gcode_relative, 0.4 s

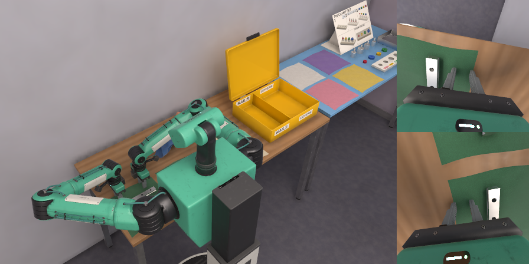R 505 61 13, 0 0 -100, -100 0 0, 32. L 505 199 13, 0 -1 -100, 100 0 0, 33. Base. Camera -689 591 1519, 59 -44 -67, -61 -79 -1

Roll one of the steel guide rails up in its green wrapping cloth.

T2 G91 G1 X0.1 Y-0.3 Z0.0 A-0.1 B-0.3 C0.0 S28.7
